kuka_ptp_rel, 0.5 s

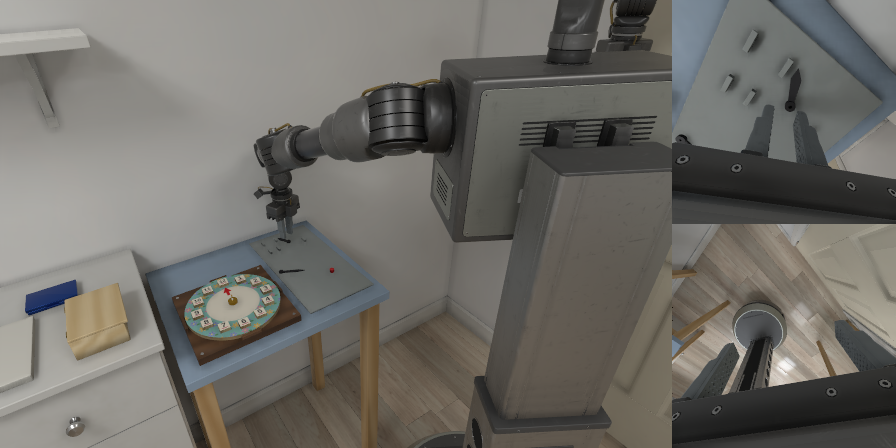R joints -31 139 43 113 -72 37 150, 454 -358 487, 0 0 -100, 0 -100 0, 110. L joints 60 42 -69 37 -72 -13 -47, 552 535 49, 0 0 -100, 81 -58 0, 24. Torso joints 914. Camera -621 376 755, 86 -1 -50, -3 -100 -4

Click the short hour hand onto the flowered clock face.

R: PTP_REL {A1 -0.19, A2 0.08, A3 -0.10, A4 -0.32, A5 0.03, A6 0.00, A7 -0.25}
L: PTP_REL {A1 0.78, A2 -2.18, A3 -0.65, A4 -4.74, A5 0.58, A6 0.81, A7 -1.02}
